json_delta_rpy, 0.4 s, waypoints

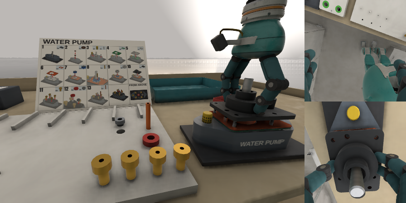R 327 -346 102, -2 -3 -100, 92 -40 0, 60, tips 0 -38 145, 12 38 146, -12 38 147. L 344 275 398, 0 0 -100, 0 -100 0, 126, tips 0 75 145, 12 -74 147, -12 -74 147. Base. Head -29 18. Camera 190 -45 187, 83 -45 -31, -48 -88 0

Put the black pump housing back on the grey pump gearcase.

{"right": {"position": {"x": 0.0, "y": 0.0, "z": -8.9}, "grip": 0.35, "thumb": {"thumb_x": 0.0, "thumb_y": 27.9, "thumb_z": -7.0}, "index": {"index_x": 0.0, "index_y": -22.4, "index_z": -4.0}, "middle": {"middle_x": 0.0, "middle_y": -23.4, "middle_z": -4.4}}, "left": {"position": {"x": 0.1, "y": 0.2, "z": 0.0}}, "base": {"forward": 0.1, "left": 0.0, "turn_left": 0.0}, "head": {"pan": 0.2, "tilt": -0.1}}
